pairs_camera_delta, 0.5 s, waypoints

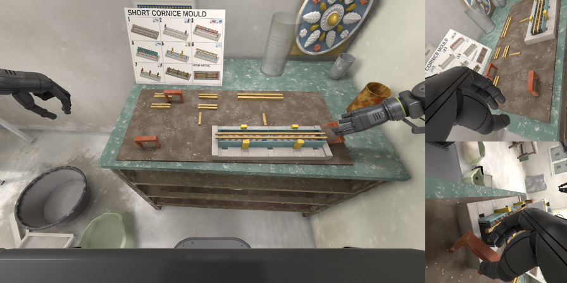R 425 -42 582, -20 13 97, -91 34 -23, 29, tips 13 18 104, 20 60 105, 5 60 105, -8 34 56, -18 33 50. L -358 -69 411, 0 56 83, -71 58 -39, 15, tips 12 -25 105, 20 -53 106, 5 -53 105, -9 -34 55, -18 -33 50. Base. Head 0 56. Camera 1293, 0 -56 -83

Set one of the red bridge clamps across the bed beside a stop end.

R: position x=+0 y=+8 z=+13 rotation rx=+0.4 ry=+0.1 rz=-0.6 grip=-4 thumb thumb_x=+0 thumb_y=+4 thumb_z=+0 index index_x=+0 index_y=-3 index_z=+0 middle middle_x=+0 middle_y=-3 middle_z=+0 ring ring_x=+0 ring_y=+0 ring_z=+0 little little_x=+0 little_y=+0 little_z=+0 | L: position x=+0 y=+0 z=+0 rotation rx=+0.0 ry=+0.1 rz=+0.0 thumb thumb_x=+0 thumb_y=+0 thumb_z=+0 index index_x=+0 index_y=+0 index_z=+0 middle middle_x=+0 middle_y=-1 middle_z=+0 ring ring_x=+0 ring_y=+0 ring_z=+0 little little_x=+0 little_y=+0 little_z=+0
